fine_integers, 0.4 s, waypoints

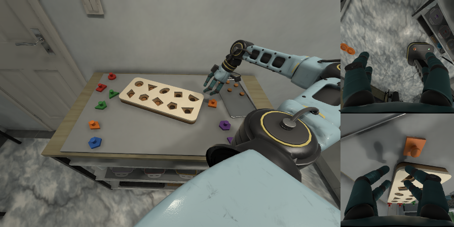R 362 -561 84, 30 23 -93, -60 80 1, 31, tips 18 -23 131, 19 23 131, -19 23 131, -19 -23 131. L 382 421 247, 0 0 -100, 0 -100 0, 112, tips 19 66 131, 19 -66 131, -19 -66 131, -19 66 131. Base. Head -43 51. Camera 107 -52 545, 46 -43 -78, -68 -73 0
36196,-56099,8443,-8752,26275,1789,3058,1836,-2345,13132,1857,2333,13107,-1857,2278,13132,-1857,-2317,13149,38151,42085,24668,31408,3,-30,11170,1855,6609,13105,1857,-6604,13106,-1857,-6603,13107,-1857,6614,13101,0,0,0,-7528,8919

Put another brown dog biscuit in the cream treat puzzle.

25758,-72183,7792,-5959,26961,1167,3058,1836,-2428,13114,1857,2298,13099,-1857,2292,13129,-1857,-2307,13154,38148,42040,24683,31412,2,-14,11170,1855,6609,13105,1857,-6604,13106,-1857,-6603,13107,-1857,6614,13101,8,20,4,-7526,8919
